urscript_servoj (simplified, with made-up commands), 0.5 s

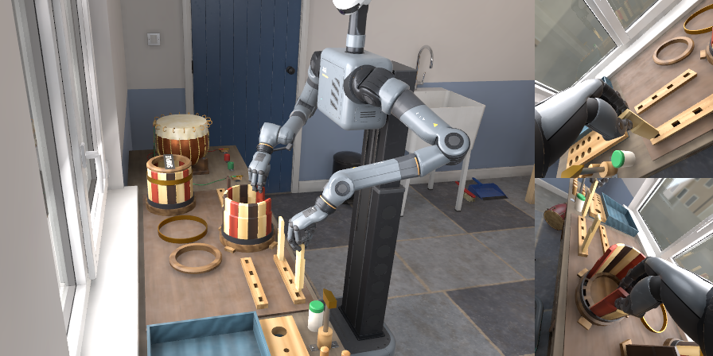R joints -4 45 -52 128 15 -50 11, 362 -56 191, 3 2 -100, 62 78 3, 10, tips 17 34 123, 25 61 124, 6 59 125, -14 43 56. L joints -44 52 2 127 29 -38 23, 352 411 212, 1 0 -100, -100 2 -1, 5, tips 17 -34 123, 24 -58 123, 6 -55 125, -13 -42 57. Torso joints 836. Base. Camera 794 1618 980, -24 -89 -40, -97 25 3
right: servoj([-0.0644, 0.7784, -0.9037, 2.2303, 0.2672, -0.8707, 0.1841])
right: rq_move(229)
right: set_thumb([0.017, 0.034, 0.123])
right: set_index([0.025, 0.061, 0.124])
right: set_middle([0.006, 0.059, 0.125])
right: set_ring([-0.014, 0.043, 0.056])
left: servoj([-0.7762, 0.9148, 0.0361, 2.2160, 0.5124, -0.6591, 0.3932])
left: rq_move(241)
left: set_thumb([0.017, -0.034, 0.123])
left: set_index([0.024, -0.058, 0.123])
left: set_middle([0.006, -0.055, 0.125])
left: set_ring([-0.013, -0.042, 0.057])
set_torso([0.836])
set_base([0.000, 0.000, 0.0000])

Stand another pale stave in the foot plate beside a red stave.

right: servoj([-0.0593, 0.7983, -0.8861, 2.2847, 0.2839, -0.9125, 0.1978])
right: rq_move(182)
right: set_thumb([0.017, 0.025, 0.123])
right: set_index([0.026, 0.069, 0.124])
right: set_middle([0.006, 0.068, 0.125])
right: set_ring([-0.013, 0.041, 0.063])
left: servoj([-0.8221, 0.8953, -0.0299, 2.4025, 0.3904, -0.7498, 0.4130])
left: rq_move(255)
left: set_thumb([0.022, -0.067, 0.107])
left: set_index([0.024, -0.044, 0.117])
left: set_middle([0.006, -0.035, 0.113])
left: set_ring([-0.013, -0.041, 0.058])
set_base([0.000, 0.000, -0.0003])
